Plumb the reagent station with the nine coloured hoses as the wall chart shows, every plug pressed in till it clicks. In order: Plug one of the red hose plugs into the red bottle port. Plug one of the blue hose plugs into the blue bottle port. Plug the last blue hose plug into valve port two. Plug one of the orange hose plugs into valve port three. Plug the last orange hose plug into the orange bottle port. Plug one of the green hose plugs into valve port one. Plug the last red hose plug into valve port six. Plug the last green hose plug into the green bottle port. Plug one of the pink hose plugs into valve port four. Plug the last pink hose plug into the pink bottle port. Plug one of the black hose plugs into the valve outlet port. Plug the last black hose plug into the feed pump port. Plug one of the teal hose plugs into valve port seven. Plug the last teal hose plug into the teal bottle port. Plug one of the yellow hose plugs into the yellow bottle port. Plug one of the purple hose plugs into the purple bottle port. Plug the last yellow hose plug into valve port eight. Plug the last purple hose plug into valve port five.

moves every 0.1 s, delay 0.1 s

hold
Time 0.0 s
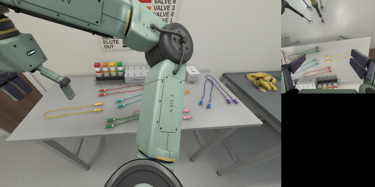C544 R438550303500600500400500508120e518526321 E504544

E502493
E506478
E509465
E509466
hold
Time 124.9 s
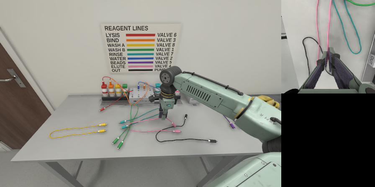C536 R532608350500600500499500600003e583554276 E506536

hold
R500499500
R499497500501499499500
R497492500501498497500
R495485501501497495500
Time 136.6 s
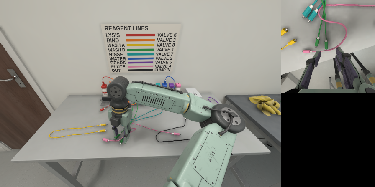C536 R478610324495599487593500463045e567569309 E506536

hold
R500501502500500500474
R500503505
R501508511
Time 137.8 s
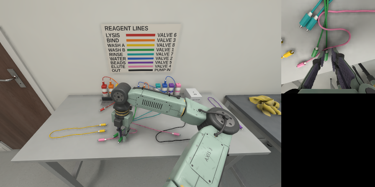C536 R478621331494599487593501462020e567575310 E506536

R502505499500500499490
R502505499499500499490
R503505499499500498493
R502504499500500498489
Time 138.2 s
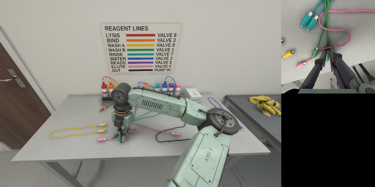C535 R478621331493599487593501462011e567575310 E506536

hold
hold
R501505500
R501505500
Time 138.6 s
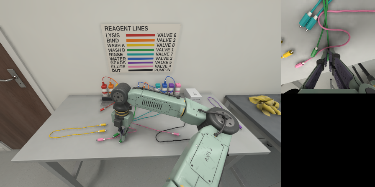C535 R478620331494599488593500462000e566575310 E506536

R501503500
R501496500
R501486500
R500477500e498485500
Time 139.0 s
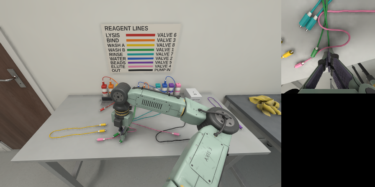C536 R479620330495599487593500462000e566574310 E506536

R500475500e498485500
R500479500e498487500
R500487500
R500494500
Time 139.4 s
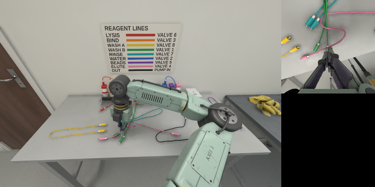C536 R479611330495599488593500462000e565569310 E506536

hold
hold
hold
R500500500500500500540
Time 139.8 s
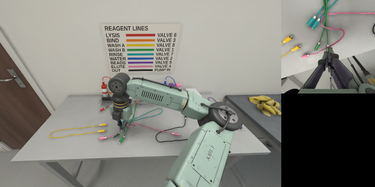C536 R479609330495599487593500462000e565568310 E506536

R500500500500500500540
R500500500500500500540
R500500500500500500540
R500500500500500500534
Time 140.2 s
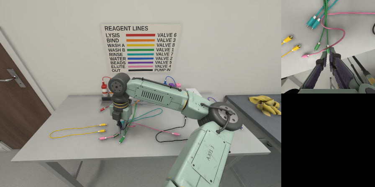C536 R479609330495599487593500462011e565568310 E506536

hold
hold
hold
hold
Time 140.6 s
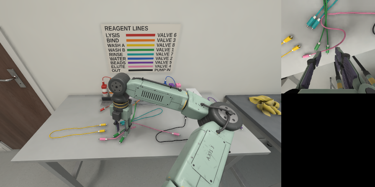C536 R479609330495599487593500462044e565568310 E506536

hold
hold
hold
R499501501500502500478
R497502503500507500500
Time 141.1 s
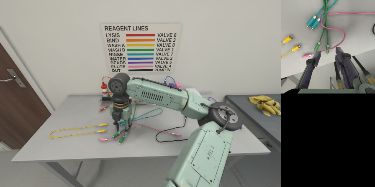C536 R479609330495599487593500462045e565568310 E506536

R492505507500517500500
R487508511499527500500e497493502
R485511512499531500500e495492503
R486512512500530500500e496495503
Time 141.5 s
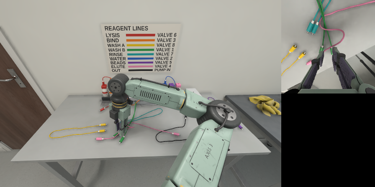C536 R475612334492599488579499438023e564567311 E506536

R491515508501521501500e497501502
R496518504500510501500e501505500
R499518501500504500500e503509500
R499514500e501507501
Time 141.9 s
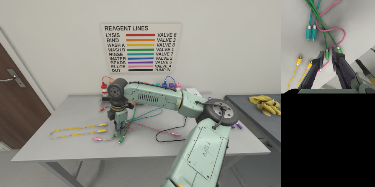C536 R472618337489599491560499420023e563566312 E506536

R500509500e501503500
R500505500500499500477
R501504499
hold
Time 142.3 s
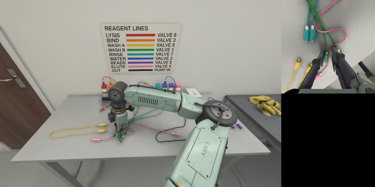C536 R472622337489599491560500420019e563568312 E506536

hold
hold
hold
hold
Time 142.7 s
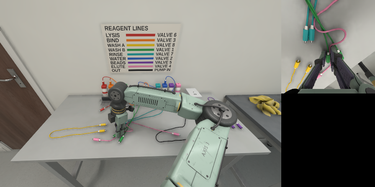C536 R472622337489599491560499420013e563568312 E506536

R500498500
R500495500
R500487500
R500480500
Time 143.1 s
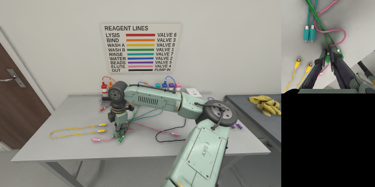C536 R472620337489599491560499420013e563568312 E506536

R500476500
R500476500
R500483500e499491499
R500491500e499493499
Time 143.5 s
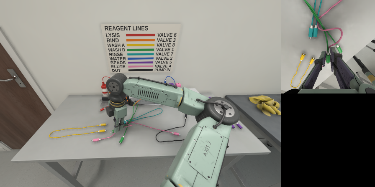C536 R472611337489599491560500420013e562564312 E506536

hold
hold
R500500500
hold
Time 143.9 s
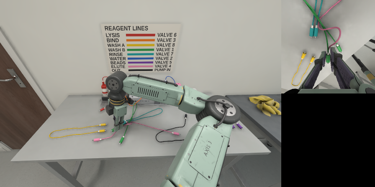C536 R472609337489599491560499420013e562563312 E506536

hold
hold
hold
hold
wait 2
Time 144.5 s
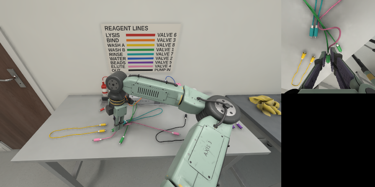C536 R472609337489599491560499420013e562563312 E506536

hold
hold
R499500502
R498501504
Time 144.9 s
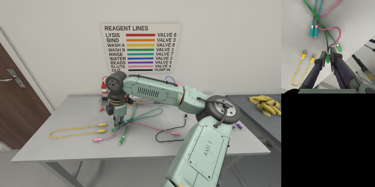C536 R472609337489599491560499420013e562563312 E506536

R496503509
R494505513
R494508513
R496512510
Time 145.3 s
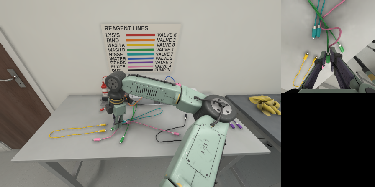C536 R470610340489599491560499420013e560563314 E506536

R498516505e500507502
R499518501e502506500
R500518499
R500515499
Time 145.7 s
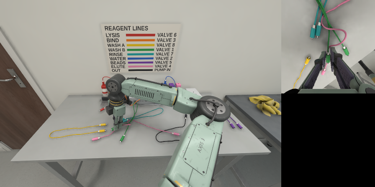C536 R469617343489599491560499420013e559566315 E506536

R500511500
R500505500500500500514
R500502500500500500509
hold
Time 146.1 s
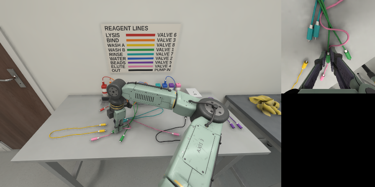C536 R469621342489599491560499420013e560568315 E506536

hold
hold
R500499500
R500497500
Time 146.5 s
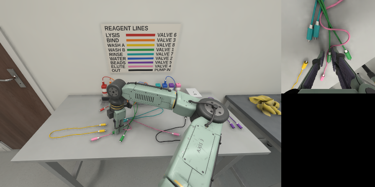C536 R469621342489599491560499420022e560569315 E506536

R500492500
R500485500500500500504
R499478500e498487499
R497473499500501500523e497484499
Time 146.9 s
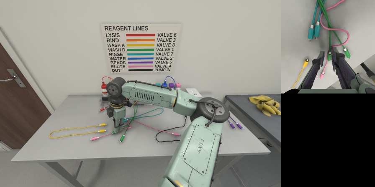C536 R469618342489599491560499420022e559567315 E506536

R494473497500504500500e495483500
R490476494500507499500
R484484490501513498500
R478492485501520498500
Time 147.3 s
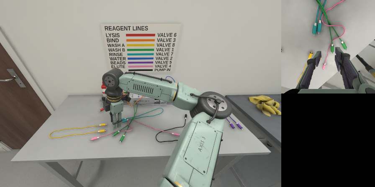C536 R467608341489599492556499417044e557560315 E506536

R475498482501524498500e483478504
R474501481501524497500
R475504481501522497500e479487509
R478506482501518498500e481502513
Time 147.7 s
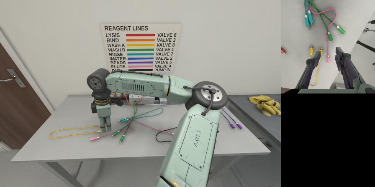C536 R457606335491600497528500404045e550551318 E506536

R484508486501511499500
R489508490500505500500
R494506495
R497503498
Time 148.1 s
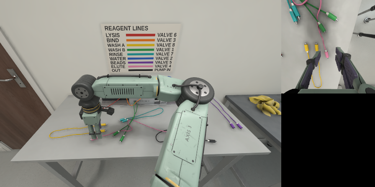C536 R450609329493600500510500401045e544551322 E506536

hold
hold
R502500500500499500490
R504500501500498500500
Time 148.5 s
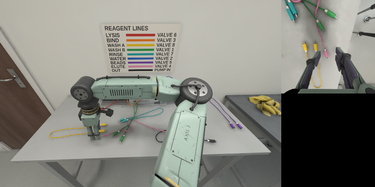C536 R449609328493600499510500401045e543552322 E506536

R509500505500493500500
R516500509500487500500
R523499512500482500500
R528499514500479500500e521514491
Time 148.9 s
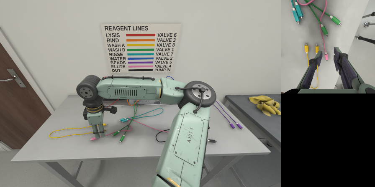C536 R454609331493600498523500403035e547554321 E506536

R529499516500477500500e521513490
R529499515500477500500
R526499514500479499500
R521499511500483499500
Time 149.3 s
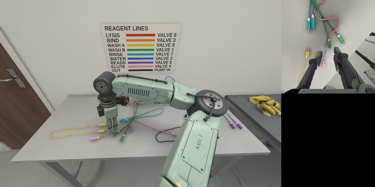C536 R466609336493600496553500415035e555561317 E506536

R512500507500490499500
R506500503501495500500
hold
hold
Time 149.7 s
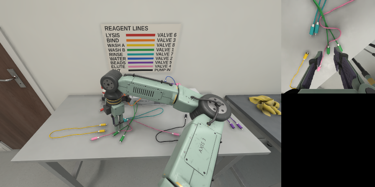C536 R471609339494600496564500423035e559564315 E506536

hold
R499502499500500499485
R498505498
R495511496502501497500
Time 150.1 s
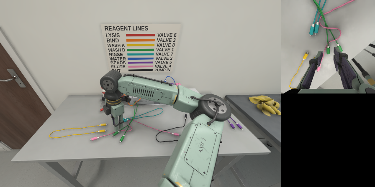C536 R470609339495600496564500423031e559564315 E506536

R492518494503502496500e490495506
R493522494503501496500
R496521496502501497500
R498518498
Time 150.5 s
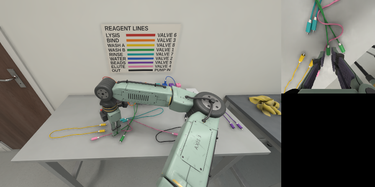C536 R468617337500600499563499422020e556563318 E506536

R499514499
R500509500
R500504500500500500480
R500501500
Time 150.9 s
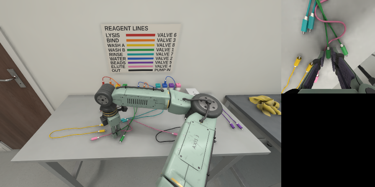C536 R467622336501600500562499422020e555566318 E506536

hold
hold
hold
hold
hold
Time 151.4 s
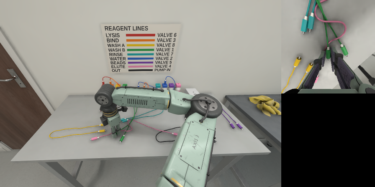C536 R467622336501600500562499422014e555566319 E506536

hold
hold
R500498500
R500494501
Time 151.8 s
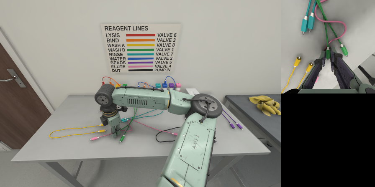C536 R467622336501600500562499422013e555566319 E506536

R500488502
R499484505500502500500e498489499
R497486511500509500500
R496491517500515500500
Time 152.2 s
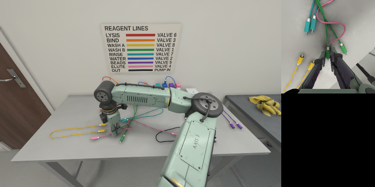C536 R467618337501600500561499421013e555564318 E506536

R495496521500520500500
R494499522501522500500
R495505517501518500500
R497510511501511500500e497499502
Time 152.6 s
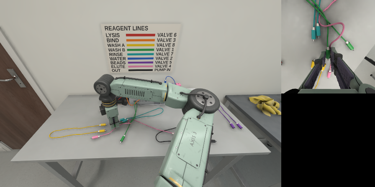C536 R465615345501600499539499408013e551561320 E506536

R499514505500505500500
R500514500500502500500
R500511499
R500507500
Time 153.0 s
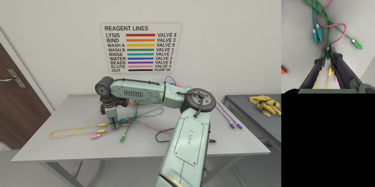C536 R465620348501600499529499404013e550562321 E506536

R500503500
hold
hold
hold
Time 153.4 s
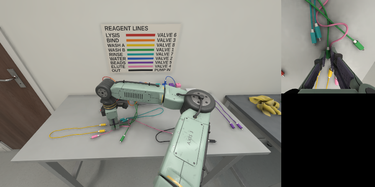C536 R465622348501600500528499404013e550563321 E506536

R500500500500500500514
R500500500500500500507
hold
hold
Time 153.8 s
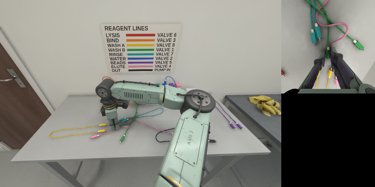C536 R465622348501600500528499404017e550563321 E506536

hold
R500498500
R500494500
R500487500
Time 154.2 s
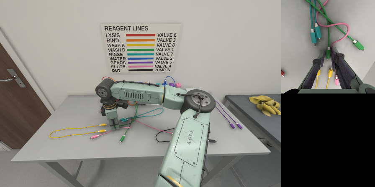C536 R465622348501600500528499404020e550563321 E506536

R499480499500500500506
R496474499e496487499
R491474496500499501524e493485500
R486480490500498502500e490488502
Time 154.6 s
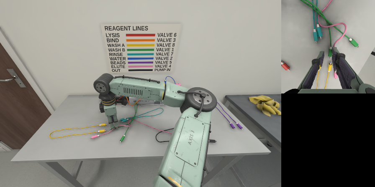C536 R464614347500600500528500404026e550560321 E506536

R480487484499498502500
R475493480499497503500
R473498478499497504500
R474500479499497504500
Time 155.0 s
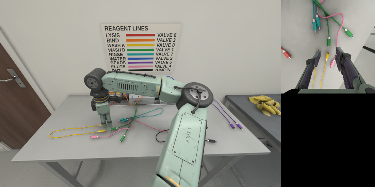C536 R456608342498600499532500405045e545556323 E506536

R476502482e485498507
R480505486499499502500
R487506491
R493504496
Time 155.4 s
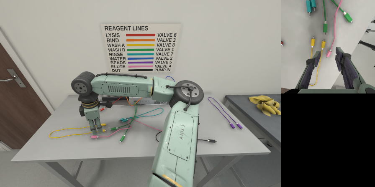C536 R446609335494600498534500406045e539556326 E506536

hold
hold
R500500500
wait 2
R500502500500502500478
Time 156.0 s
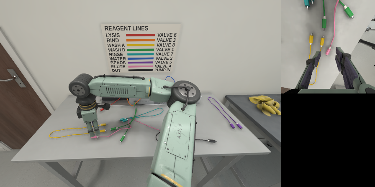C536 R444610333493600498534500406045e538557327 E506536

R500504499500507500500
R500510497500518499500
R500515496500527499500e501494498
R499518497500526500500e501495498
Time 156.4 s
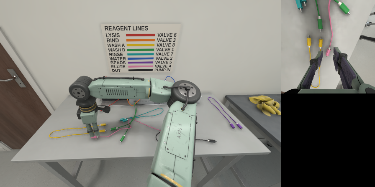C536 R444612333494600499517500402027e538557326 E506536

R500519498500519500500e501499499
R500519498500511500500e501503501
R500516499e500506502
R500510500e501504501
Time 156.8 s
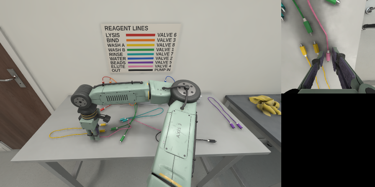C536 R444620332494600501493500400023e538556326 E506536

R500505500500500500477
hold
R500500500
hold
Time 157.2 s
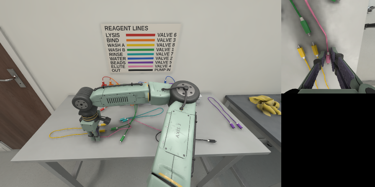C536 R444622332494600501493500400014e538557327 E506536

hold
hold
hold
R500498500
R500495501
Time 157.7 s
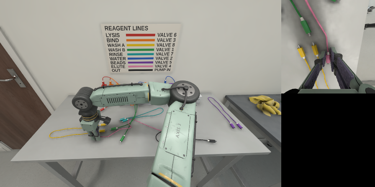C536 R444622332494600501493500400013e538557327 E506536

R500487502
R500479502
R500474502
R500476502e500490497
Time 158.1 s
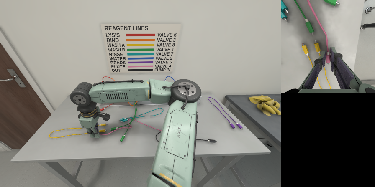C536 R444616332493600501493500400013e538555326 E506536

R500483502e500491497
R500491501e500494498
R500497501
hold
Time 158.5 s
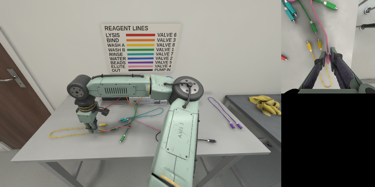C536 R444610333494600501493500400013e538552325 E506536

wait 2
R499499500
R498497501
R493491505500501501500
R488484509500501502500
